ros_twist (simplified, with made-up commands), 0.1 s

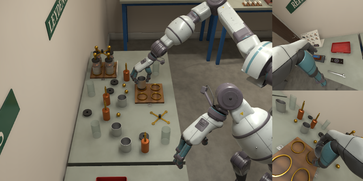R 404 -783 84, 0 0 -100, 87 -49 0, 50, tips 22 22 153, 31 92 155, 6 93 155. L 777 -31 402, 0 0 -100, -100 0 0, 119, tips 22 14 152, 30 -130 154, 6 -130 154. Base. Camera 1322 352 1243, -46 -60 -65, -79 62 -1

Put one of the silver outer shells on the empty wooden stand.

right_twist: {linear: {x: -0.004, y: 0.009, z: -0.024}, angular: {x: 0.00, y: 0.00, z: 0.00}}
right_gripper: {position: 0.035}
right_thumb: {thumb_x: 0.010, thumb_y: 0.012, thumb_z: 0.000}
right_index: {index_x: 0.000, index_y: 0.000, index_z: 0.000}
right_middle: {middle_x: 0.000, middle_y: 0.000, middle_z: 0.000}
left_twist: {linear: {x: 0.000, y: 0.000, z: 0.000}, angular: {x: 0.00, y: 0.00, z: 0.00}}
left_gripper: {position: 0.119}
left_thumb: {thumb_x: 0.000, thumb_y: 0.000, thumb_z: 0.000}
left_index: {index_x: 0.000, index_y: 0.000, index_z: 0.000}
left_middle: {middle_x: 0.000, middle_y: 0.000, middle_z: 0.000}
cmd_vel: {linear: {x: 0.000, y: 0.000}, angular: {z: 0.00}}
